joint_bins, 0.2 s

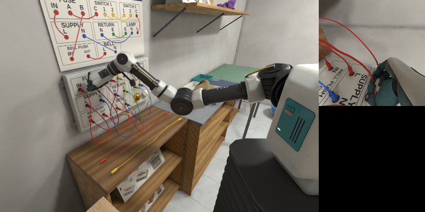R joints 63 19 68 29 -73 -79, 734 -387 1117, 63 -43 -65, 56 83 0, 0, tips 19 38 104, 20 53 107, 7 44 67, -9 40 60, -21 40 54. Torso joints 339. Base. Camera 405 329 1404, 1 -88 -47, -100 -1 0

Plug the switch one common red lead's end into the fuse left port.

130 128 122 129 131 126 0 128 129 127 128 127 127 128 128 127 127 129 127 128 128 128 128 128 128 128
